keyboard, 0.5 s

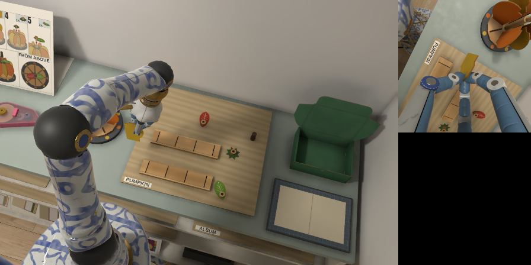R -110 968 622, -25 97 3, 22 2 98, 0, tips 0 -9 145, 6 3 145, -5 3 145. Base. Camera 1145, 6 85 53, 100 -7 0

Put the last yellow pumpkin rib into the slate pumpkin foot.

> a97 f18 w45 e41 l1 z8
